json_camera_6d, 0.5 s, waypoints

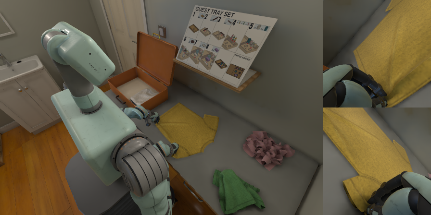R 69 268 881, 7 69 72, 74 -52 42, 0, tips 14 38 102, 19 47 104, 7 45 104. L -41 105 1049, 7 69 72, -74 52 -42, 0, tips 14 -38 102, 19 -47 104, 4 -45 103. Base. Camera 836, -7 -69 -72
{"right": {"position": [0.069, 0.268, 0.881], "rotation": [-0.670, -0.503, 0.546, 0.739, -0.523, 0.425], "gripper": 0.000, "thumb": [0.014, 0.038, 0.102], "index": [0.019, 0.047, 0.104], "middle": [0.007, 0.045, 0.104]}, "left": {"position": [-0.041, 0.105, 1.049], "rotation": [0.670, 0.501, -0.547, -0.738, 0.525, -0.424], "gripper": 0.000, "thumb": [0.014, -0.038, 0.102], "index": [0.019, -0.047, 0.104], "middle": [0.004, -0.045, 0.103]}, "base": [0.000, 0.000, 0.000]}

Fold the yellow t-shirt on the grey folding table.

{"right": {"position": [0.077, 0.240, 0.865], "rotation": [-0.663, -0.505, 0.553, 0.748, -0.445, 0.492], "gripper": 0.000, "thumb": [0.018, 0.068, 0.083], "index": [0.016, 0.025, 0.092], "middle": [0.005, 0.035, 0.098]}, "left": {"position": [-0.038, 0.096, 1.045], "rotation": [0.670, 0.502, -0.547, -0.742, 0.451, -0.497], "gripper": 0.000, "thumb": [0.018, -0.067, 0.083], "index": [0.016, -0.024, 0.091], "middle": [0.004, -0.036, 0.099]}, "base": [0.000, 0.000, 0.000]}
